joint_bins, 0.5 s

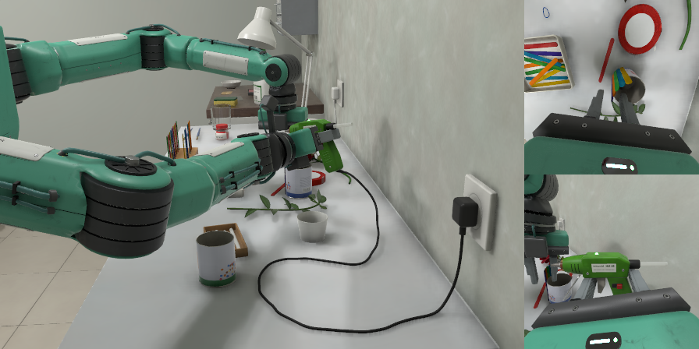R joints 75 4 -91 75 158 25 79, 734 241 182, 68 73 -3, 69 -63 37, 55. L joints 97 53 -104 84 95 -82 -74, 657 396 98, 0 0 -100, 97 -24 0, 30. Torso joints 524. Base. Camera 636 -801 438, -3 95 -30, 100 2 -4

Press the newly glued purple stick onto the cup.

128 128 128 128 128 128 128 128 115 127 128 122 123 139 129 71 128 128 128 128
